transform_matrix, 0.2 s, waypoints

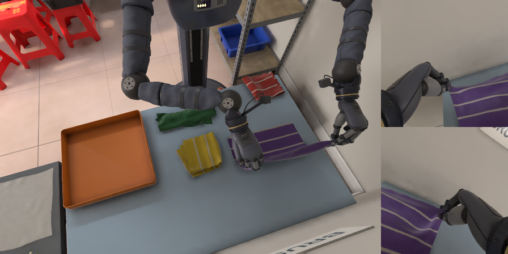R 677 -21 157, 36 20 -91, 93 -7 35, 0, tips 16 39 125, 25 49 125, 5 48 126, -10 43 56, -22 42 51. L 684 250 171, 36 -32 -88, -93 -13 -33, 0, tips 15 -42 125, 25 -50 126, 7 -47 126, -10 -43 56, -22 -42 51. Base. Camera 829 -262 847, -44 10 -89, 28 96 -3
right matrix: -0.009 0.934 0.357 0.677 0.978 -0.067 0.199 -0.021 0.210 0.351 -0.913 0.157; gripper: 0.000; thumb: 0.016 0.039 0.125; index: 0.025 0.049 0.125; middle: 0.005 0.048 0.126; ring: -0.010 0.043 0.056; little: -0.022 0.042 0.051
left matrix: 0.013 -0.933 0.361 0.684 -0.939 -0.135 -0.316 0.250 0.343 -0.335 -0.878 0.171; gripper: 0.000; thumb: 0.015 -0.042 0.125; index: 0.025 -0.050 0.126; middle: 0.007 -0.047 0.126; ring: -0.010 -0.043 0.056; little: -0.022 -0.042 0.051
base: 0.000 0.000 0.000

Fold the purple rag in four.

right matrix: -0.013 0.928 0.373 0.693 0.978 -0.066 0.198 -0.020 0.208 0.367 -0.907 0.146; thumb: 0.017 0.057 0.119; index: 0.022 0.040 0.122; middle: 0.005 0.040 0.122; ring: -0.011 0.043 0.056; little: -0.022 0.042 0.052
left matrix: 0.012 -0.922 0.387 0.701 -0.942 -0.141 -0.306 0.250 0.337 -0.360 -0.870 0.161; thumb: 0.016 -0.060 0.119; index: 0.021 -0.040 0.122; middle: 0.005 -0.039 0.121; ring: -0.010 -0.043 0.055; little: -0.021 -0.042 0.051
